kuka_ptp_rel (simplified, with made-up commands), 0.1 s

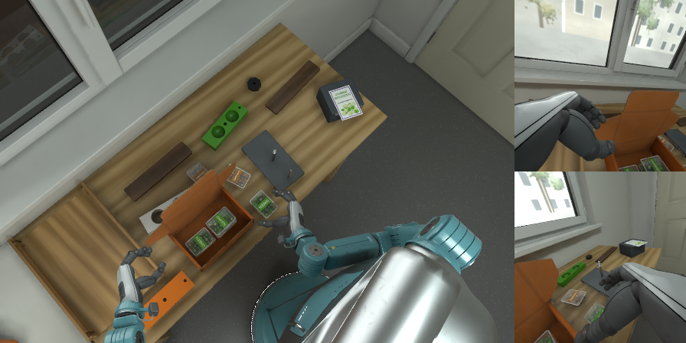R joints 6 16 -56 121 -48 -93 138, 399 -101 127, 73 30 -62, 34 -94 -5, 89, tips 15 -5 124, 21 98 126, 4 98 125. L joints 25 64 -30 112 77 -34 49, 492 229 238, 7 -76 -64, -100 -9 0, 34, tips 15 -22 124, 21 -71 125, 4 -71 125. Torso joints 359. Base. Camera 257 155 1319, 20 -25 -95, -69 -72 4

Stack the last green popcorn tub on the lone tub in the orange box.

R: PTP_REL {A1 -0.20, A2 -2.15, A3 0.49, A4 -3.64, A5 -1.92, A6 -1.65, A7 1.56}
R: GRIP(88.4)
L: GRIP(33.8)
